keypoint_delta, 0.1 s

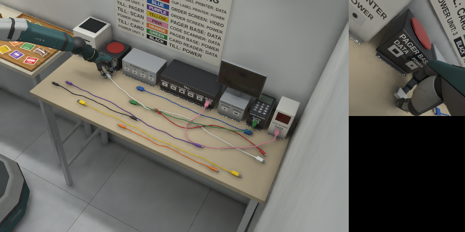R -246 1174 1318, 16 97 -18, 76 -1 65, 4, tips 14 33 124, 15 62 126, 6 44 73. Base. Camera 2039, 5 74 67, 100 -6 0

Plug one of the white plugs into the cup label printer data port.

R512497489478505525475505514t501504499i501496499m500500497 B500500500
